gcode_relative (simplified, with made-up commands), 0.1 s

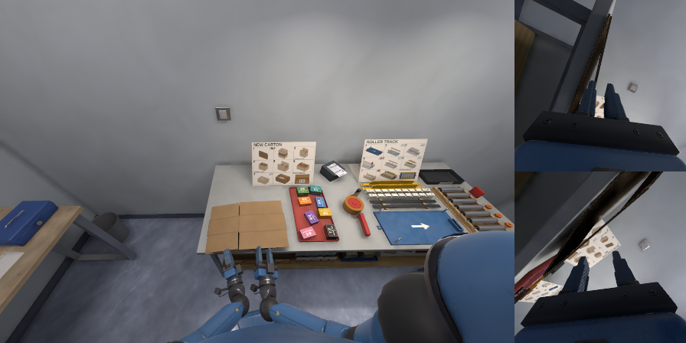R 400 -94 82, 99 -10 -12, 14 86 48, 44. L 431 81 39, 98 19 -9, 4 24 97, 19. Base. Camera 109 -13 933, 69 -12 -72, -17 -99 0

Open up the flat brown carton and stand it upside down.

T1 G91 G1 X2.0 Y-3.0 Z-0.1 A0.0 B0.0 C0.7 S44.3
T2 G91 G1 X5.9 Y-4.2 Z-4.2 A1.5 B-0.3 C1.0 S13.0
